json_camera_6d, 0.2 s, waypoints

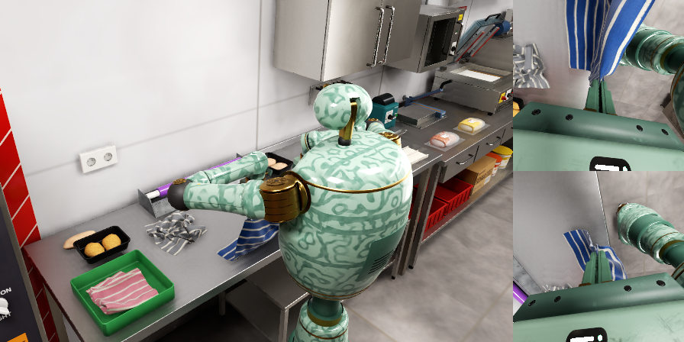R 188 68 1697, -9 84 53, 66 45 -60, 2. L -15 148 1537, -7 85 53, 67 43 -60, 2. Base. Camera 1105, 3 -88 -48
{"right": {"position": [0.188, 0.068, 1.697], "rotation": [0.743, -0.303, 0.598, 0.664, 0.447, -0.599], "gripper": 0.002}, "left": {"position": [-0.015, 0.148, 1.537], "rotation": [0.741, -0.307, 0.597, 0.667, 0.435, -0.605], "gripper": 0.002}, "base": [0.000, 0.000, 0.000]}

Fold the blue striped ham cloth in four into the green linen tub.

{"right": {"position": [0.187, 0.066, 1.697], "rotation": [0.742, -0.303, 0.598, 0.665, 0.446, -0.599], "gripper": 0.000}, "left": {"position": [-0.015, 0.147, 1.536], "rotation": [0.742, -0.306, 0.597, 0.667, 0.436, -0.605], "gripper": 0.000}, "base": [0.000, 0.000, 0.000]}
